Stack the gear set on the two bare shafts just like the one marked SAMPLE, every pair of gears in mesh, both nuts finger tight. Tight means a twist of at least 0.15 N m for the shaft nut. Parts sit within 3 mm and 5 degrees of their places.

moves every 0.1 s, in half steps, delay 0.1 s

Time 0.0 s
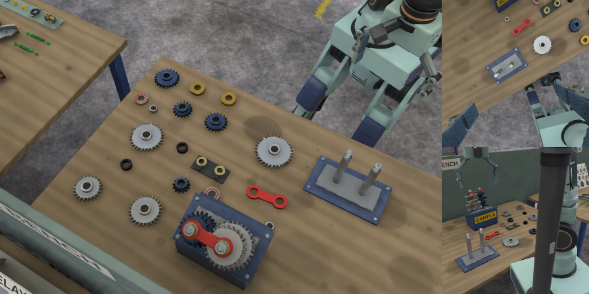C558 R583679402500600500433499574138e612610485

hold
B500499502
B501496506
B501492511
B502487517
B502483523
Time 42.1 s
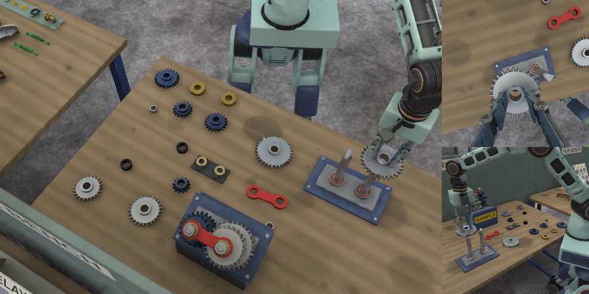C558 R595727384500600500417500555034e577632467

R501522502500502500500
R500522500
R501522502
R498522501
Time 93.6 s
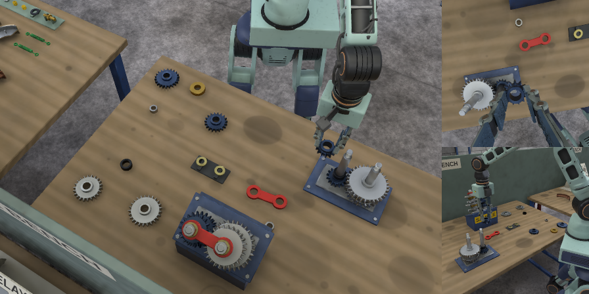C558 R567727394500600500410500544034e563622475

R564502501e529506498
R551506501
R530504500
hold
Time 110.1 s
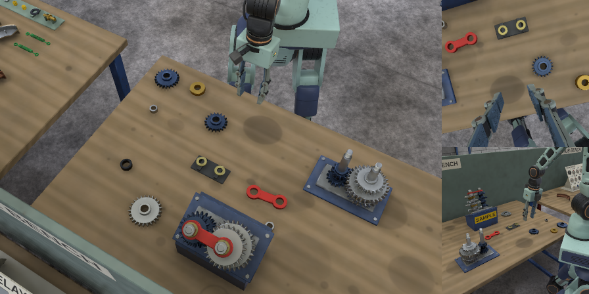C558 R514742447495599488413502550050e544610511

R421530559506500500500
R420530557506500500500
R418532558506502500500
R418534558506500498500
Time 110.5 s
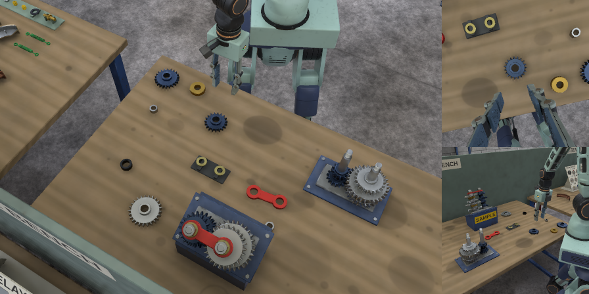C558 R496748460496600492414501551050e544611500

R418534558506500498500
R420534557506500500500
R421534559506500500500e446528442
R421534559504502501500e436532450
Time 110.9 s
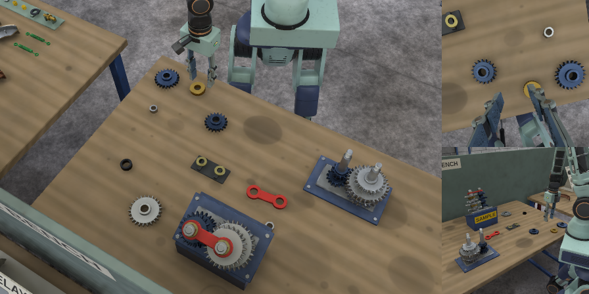C558 R481755472499600496414501551050e537615489

R421532559504502501500
R423530558506500498500
R428528555
R436524548
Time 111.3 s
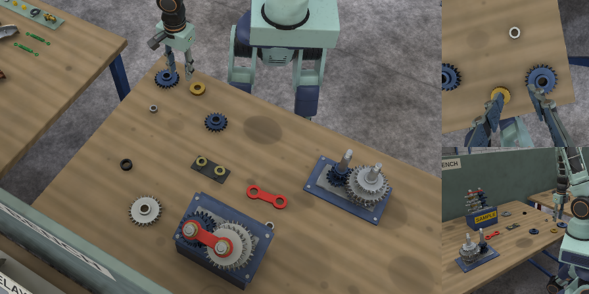C558 R464762484501600499414501551050e521623480

R446518540
R458514531
R476506517
R493502505501502502500
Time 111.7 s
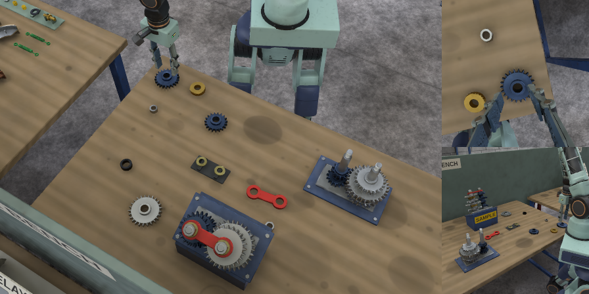C558 R453766493501600499414501551050e508629480

hold
hold
R499516498
R499534498
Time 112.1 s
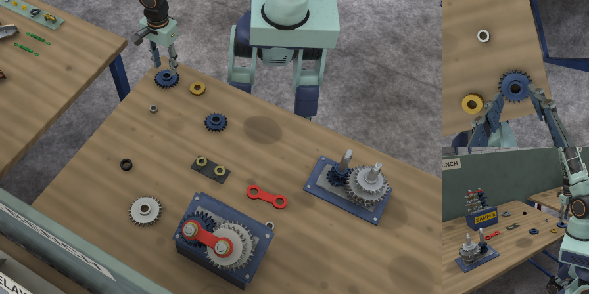C558 R453767492500600500415500552050e507629479

R497538499
R498530501
R500520500
R500514500
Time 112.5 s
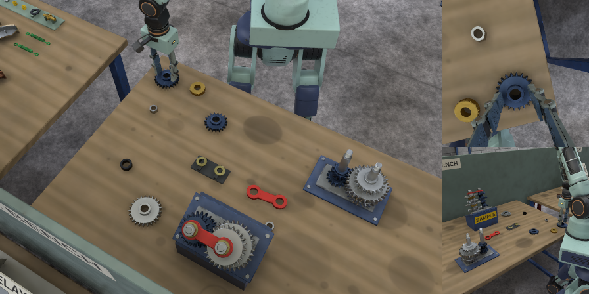C558 R453774492500600500414500552050e502633478

hold
hold
hold
R500500500500500500472
hold
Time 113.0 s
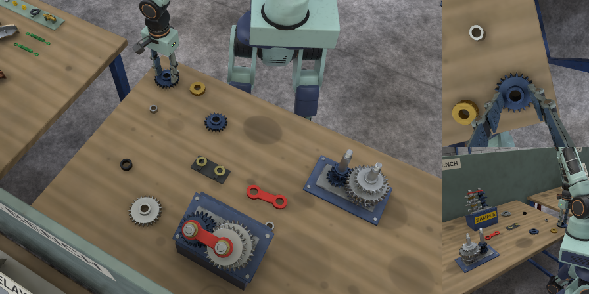C558 R453775492500600500415500552050e502633478

hold
hold
hold
hold
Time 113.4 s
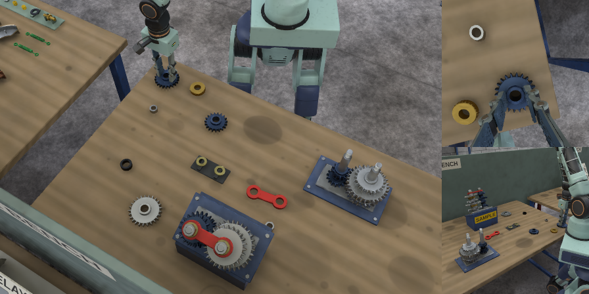C558 R453775492500600500415500552035e502633478

hold
hold
R511480488
R525458474
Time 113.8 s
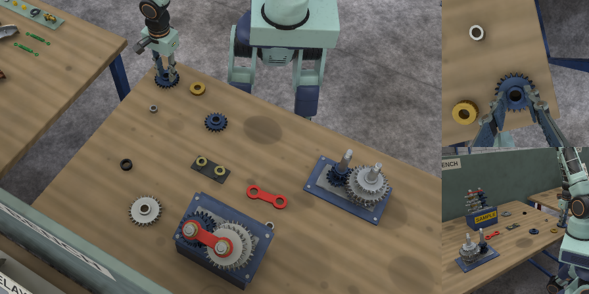C558 R453775492500600500415500552034e504632478

R546452455e571468486
R559458439500498500500
R567464430
R571466429
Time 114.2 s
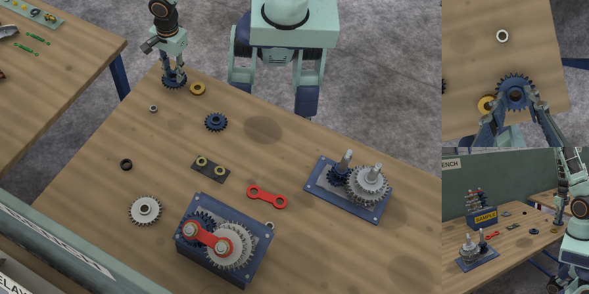C558 R463765481499600500414500551034e520625476

R573468430
R573468435499498498500
R575468436
R578468437
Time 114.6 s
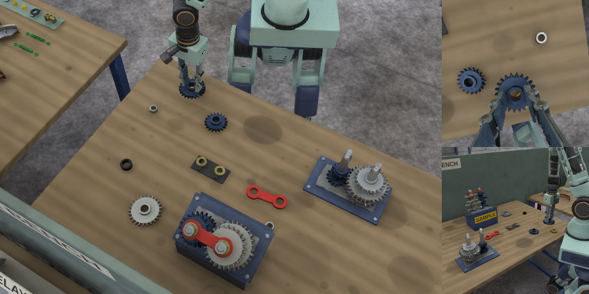C558 R477759468499600500414499551034e532621477

R580468436e563486518
R579468441e558488522
R581468440499498498500e550488527
R579468441e541490528
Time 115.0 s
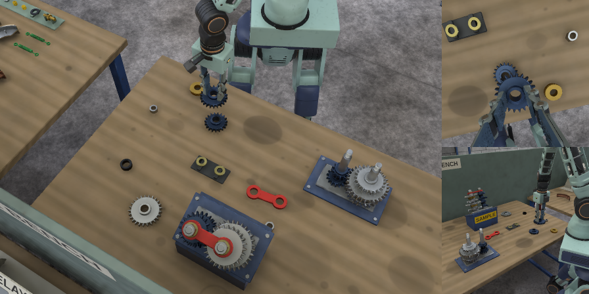C558 R496752452499600500414500550034e549616484

R579468441e535492528
R580468443e531494523
R582466442499498498500e529496522
R582468444e527498516
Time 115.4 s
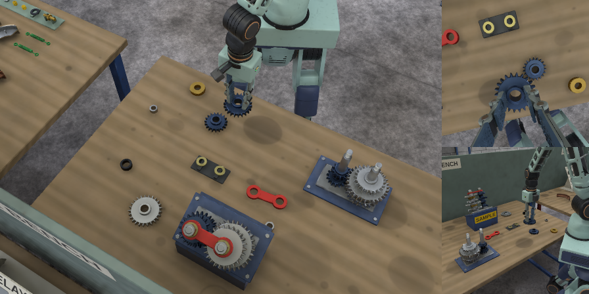C558 R511746441499600500413500550034e555615488

R582468444e525500510
R582468444e525502506
R580468445e526506502
R580468445500498500500e527508497
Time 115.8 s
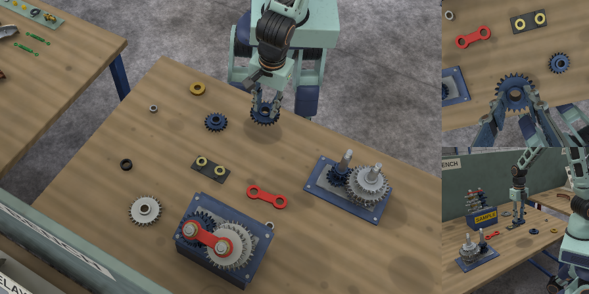C558 R529739428500600500413500549034e562615490

R582468444
R583468446
R582468444
R580468445499498498500
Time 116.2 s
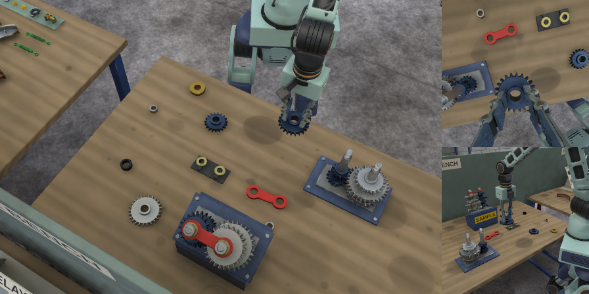C558 R547733416499600500413499549034e569617489

R582470444
R582476444
R575486447e541528471
R564496452
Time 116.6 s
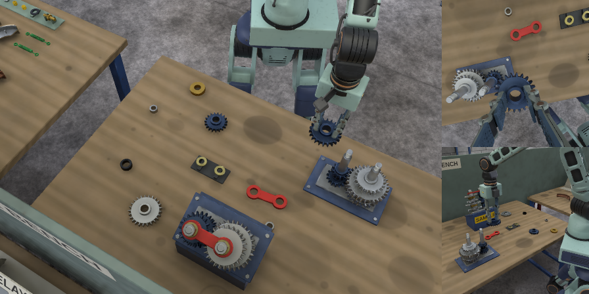C558 R568726402500600501412499548034e579624482

R552502461
R540506469
R523504481
hold
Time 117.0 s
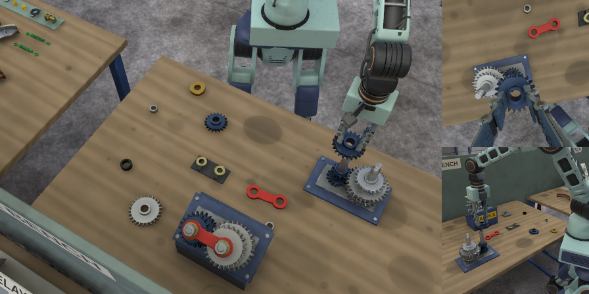C558 R578728394500600501412499548034e584628477

hold
hold
R500508500
R500520500
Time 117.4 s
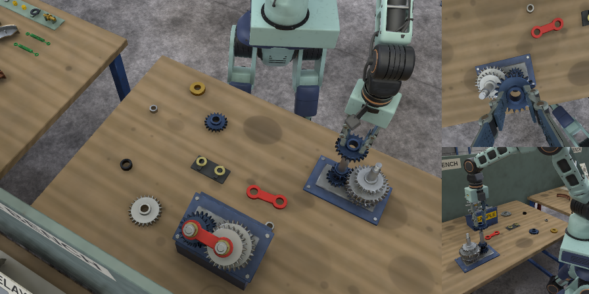C558 R578728394500600500412500548034e584628477

R498526501
R501524502
R501522502
R500524500
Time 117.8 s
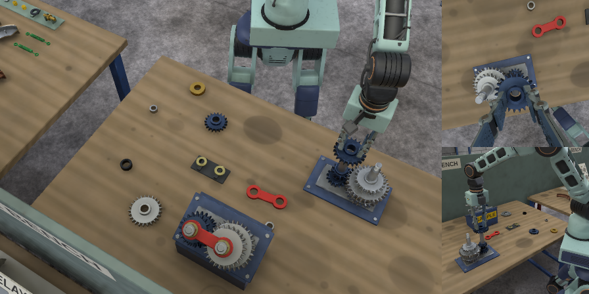C558 R578733394500600500412500548034e584629475

R500532500
R500542500
R500550500
R500556500e514522480
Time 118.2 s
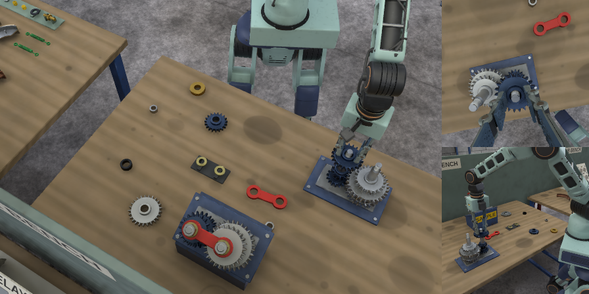C558 R578741394500600500412500548034e586632473

R501544502e512518485
R501530502
R501516502
R500510500
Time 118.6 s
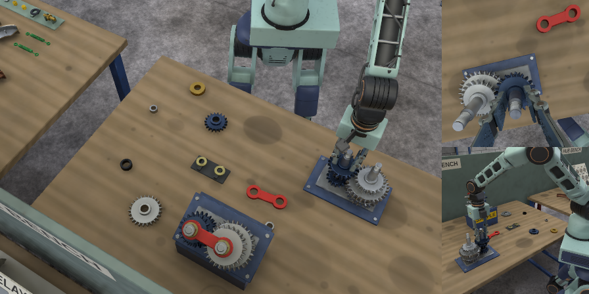C558 R578751394500600500412500548034e588636469

R500504500
hold
hold
R500500500500500500514
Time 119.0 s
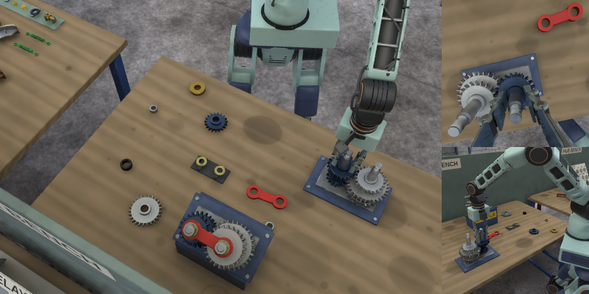C558 R578753394500600500412500548034e588636469

R500494500500500500512
R500470500
R498444501500500500525
R489422510
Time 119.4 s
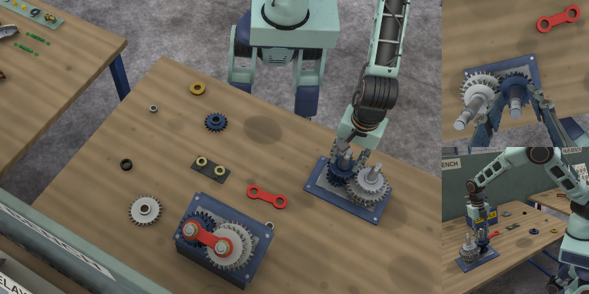C558 R578748394500600500412500548047e588635470

R477412520
R456422538
R439446555e463456553
R429462563
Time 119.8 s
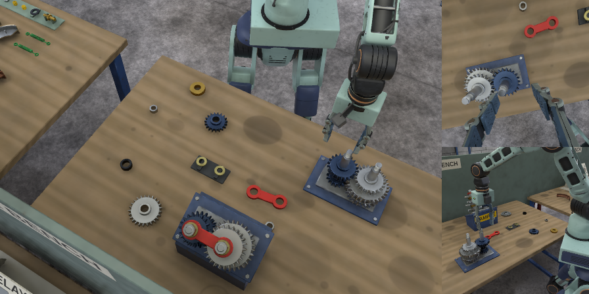C558 R571731400500600499412500548066e581626479

R427474565
R425488566503502501500
R424500567
R420510568
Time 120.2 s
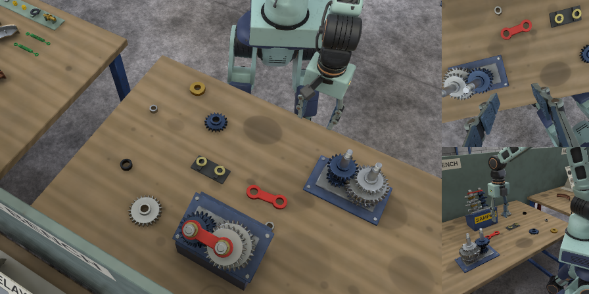C558 R553727416500600500413500549066e567616493

R422518569501502502500
R424526569
R425530566
R427532563
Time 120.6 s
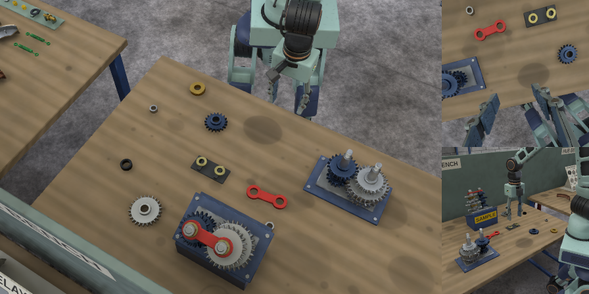C558 R536732431500600500413500549066e556612501

R427536563502502499500
R427538563
R427540563501502502500e490498497
R431540562
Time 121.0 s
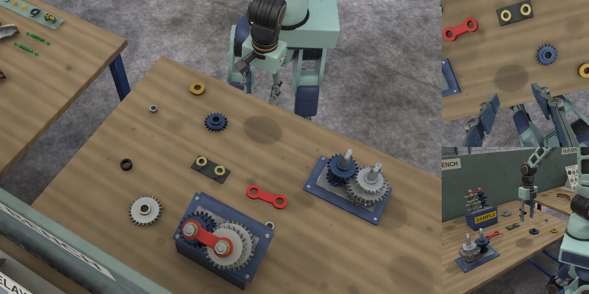C558 R522739444501600500413501550066e552611503

R431542562
R428544561501502502500
R428544561
R429544563
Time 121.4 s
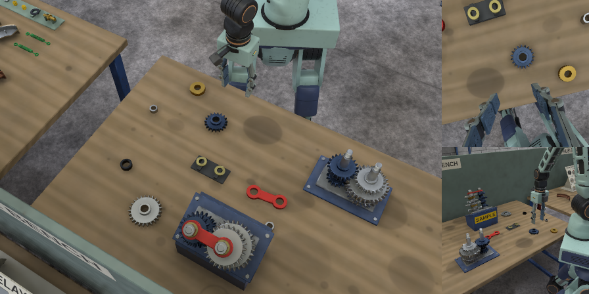C558 R505750459501600500414501551066e549613495

R428542561
R428544561
R430544560501502502500
R440540553
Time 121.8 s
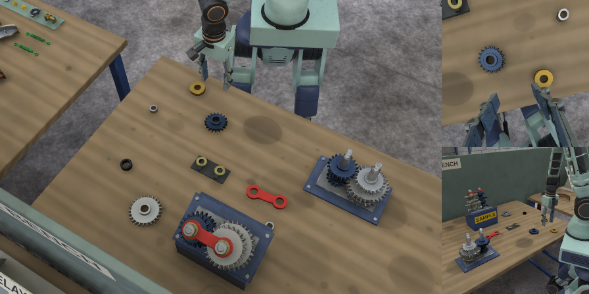C558 R490759473501600500414501552066e538617484

R447536544
R458534538
R468528530
R481516517
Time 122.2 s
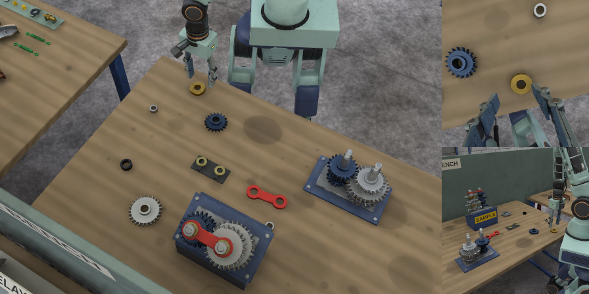C558 R480767482501600500414501552066e526621479

R493504505
hold
hold
R496520495
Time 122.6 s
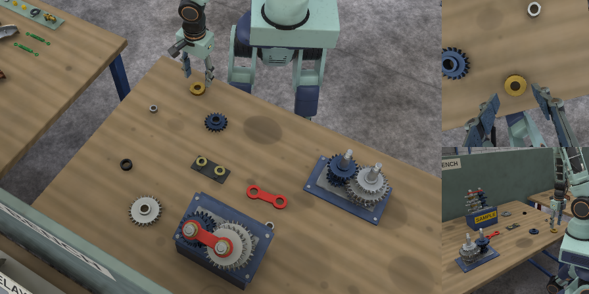C558 R480767482500600500414500552066e525622479

R493540492
R494542494
R499536498
R500524500
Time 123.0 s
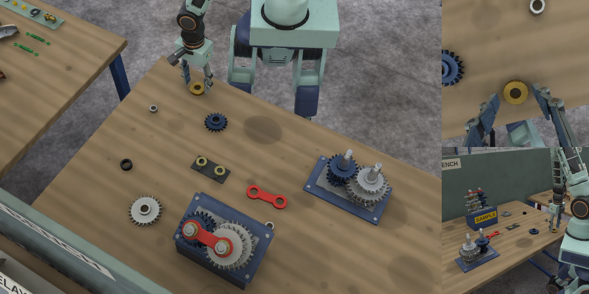C558 R479776481500600501414500552066e517627475

R500514500e488508496
Re497504497
hold
R500500500
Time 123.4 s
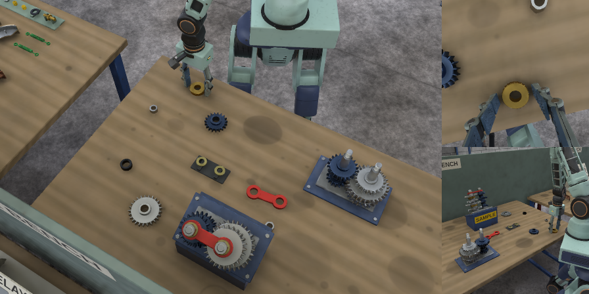C558 R479778481500600500414500552066e515628475

R500500500498500501472
hold
R500500500500500500500
hold
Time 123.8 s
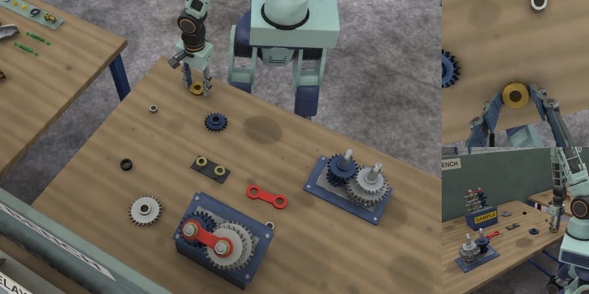C558 R479778481500600500414500552049e515628475

hold
hold
hold
hold
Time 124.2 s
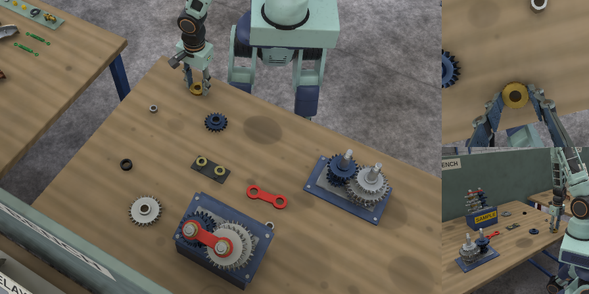C558 R479778481500600500414500552049e515628475

R511476490
R526452478
R550444461
R566448447
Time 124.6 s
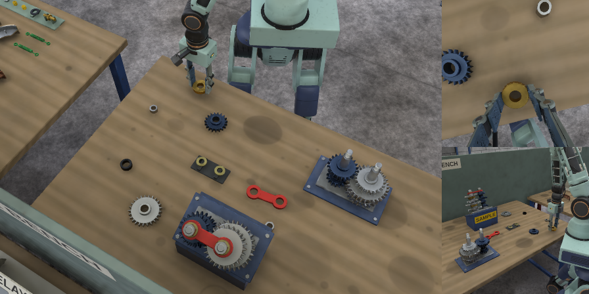C558 R484770476500600500414500552049e527622477

R574450438
R576454440e588478527
R576454438
R576454438
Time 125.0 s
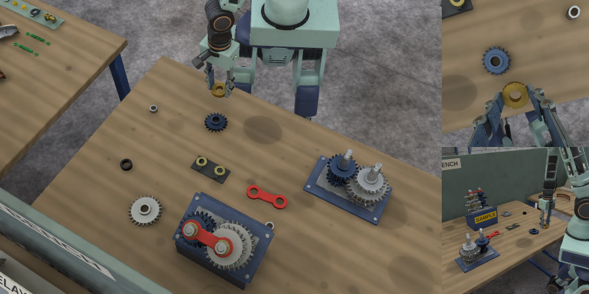C558 R498760464499600500414499552049e543618481

R576454438
R578454437
R576456438
R578458437
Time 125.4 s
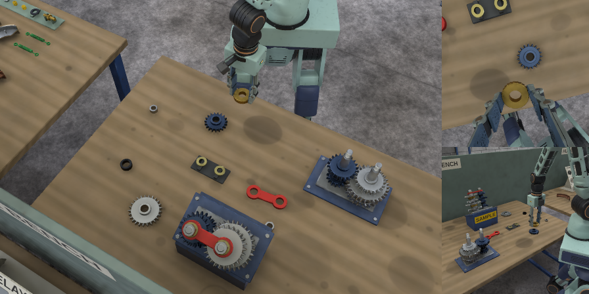C558 R517749449499600500414499552049e556613494

R580460436501500497500e529500515
R580462436e532502506
R579462435e530504500
R579464435e532506495
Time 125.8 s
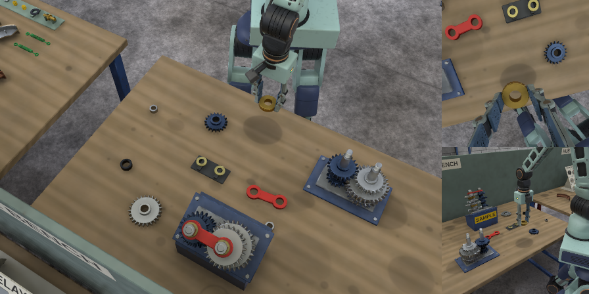C558 R534740435499600501414499552049e562614496

R581468434
R580470436
R581470434
R583472433
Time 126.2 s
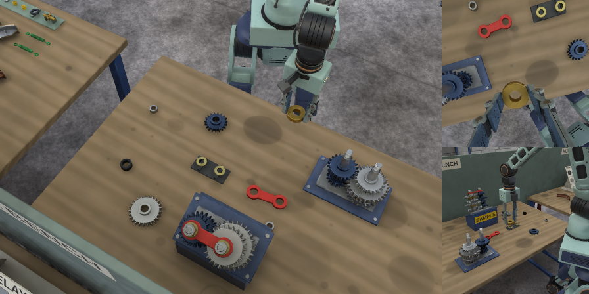C558 R549734422499600501414499552049e569616493

R581474434
R580476432
R579476435e546530467
R581476434e545534465
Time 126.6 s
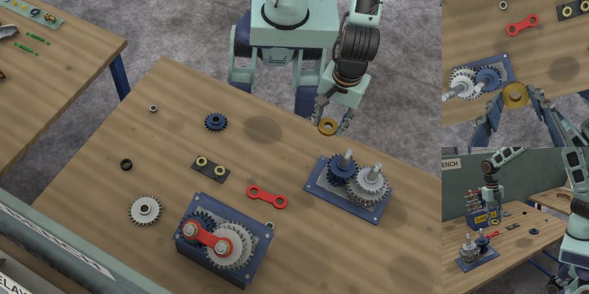C558 R569728405499600501414499552049e581623485

R581480434e540538463
R578488433
R570502440
R563516449
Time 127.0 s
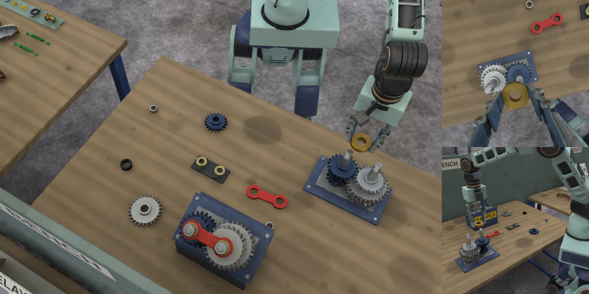C558 R585725393499600501414499552049e588630478

R548524460
R538526468
R519516483
hold
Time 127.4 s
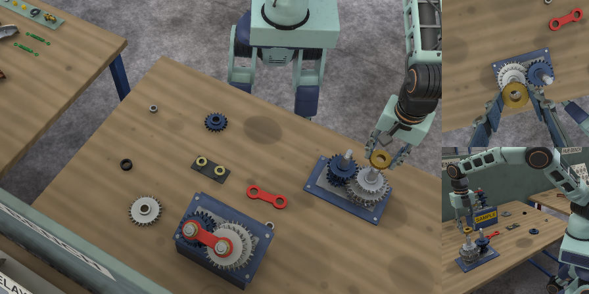C558 R595731384499600501414499552049e593638470

hold
hold
R500510500
R500520500
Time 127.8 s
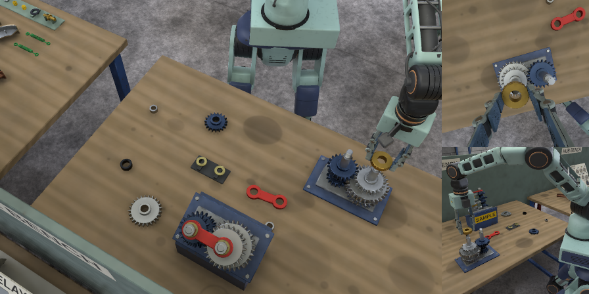C558 R595731384500600500414500552049e593639470

R500526500
R500526500
R500526500
R500526500
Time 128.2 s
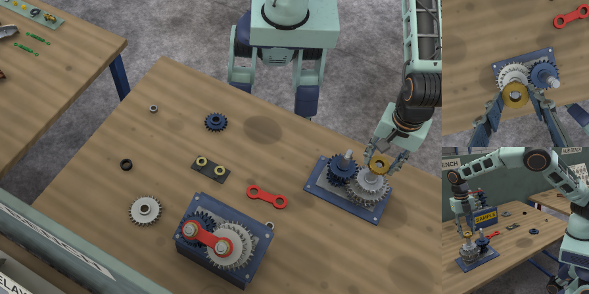C558 R595737384500600500414500552049e594641468

R498530501
R498538501
R500544500e512518492
R500542500e514520491
